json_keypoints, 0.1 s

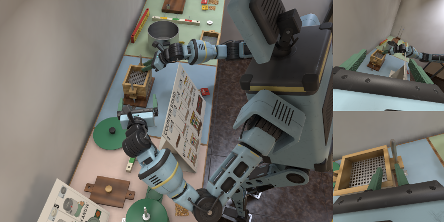R 730 -66 124, 76 24 -60, 29 -96 -1, 32. L 504 342 394, 50 -85 -13, -85 -51 8, 110. Base. Camera 77 925 1220, 29 -55 -78, -89 -46 -1
{"right": {"points": [638.0, -94.6, 196.4, 722.0, -41.0, 124.6, 737.1, -91.1, 124.0]}, "left": {"points": [443.2, 444.6, 410.2, 448.1, 308.6, 399.8, 559.0, 375.5, 389.1]}, "base": [0.0, 0.0, 0.000]}

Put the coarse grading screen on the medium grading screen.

{"right": {"points": [627.1, -100.9, 207.4, 710.7, -47.4, 135.1, 725.8, -97.5, 134.5]}}
